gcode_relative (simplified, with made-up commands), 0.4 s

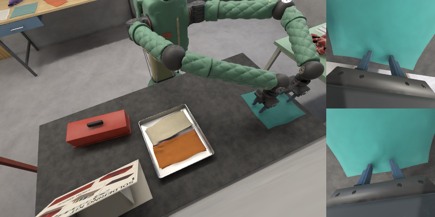R 886 219 18, -1 -1 -100, 100 -4 -1, 48. L 892 410 18, 0 0 -100, -100 4 0, 49. Base. Camera 1146 -420 805, -52 14 -84, 38 92 -8

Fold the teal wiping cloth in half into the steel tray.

T1 G91 G1 X1.4 Y-1.4 Z-4.2
T2 G91 G1 X1.2 Y-0.2 Z-4.6
